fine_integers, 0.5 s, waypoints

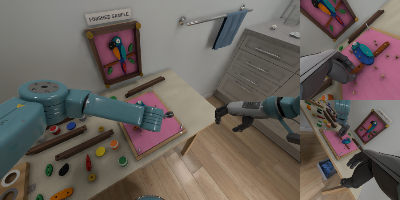R 402 -290 145, 0 0 -100, 64 77 0, 44, tips 15 17 125, 23 75 125, 6 76 126. L 467 47 40, 3 0 -100, -80 -60 -2, 11, tips 15 -34 124, 24 -59 125, 7 -60 125. Base. Head 0 49. Camera 165 0 554, 66 0 -75, 0 -100 0
40176,-28998,14536,10601,29548,59,4370,1530,1721,12466,2342,7541,12548,637,7641,12586,46664,4700,4050,-28014,13905,-344,1092,1528,-3351,12423,2401,-5929,12506,672,-5957,12470,0,0,0,0,8487

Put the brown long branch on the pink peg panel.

40182,-29000,14533,10601,29548,60,4372,1522,1733,12467,2337,7483,12545,634,7646,12582,46637,4728,2962,-28015,13901,-337,0,1509,-3779,12319,2370,-5745,12453,659,-5782,12393,3,0,0,-12,8489
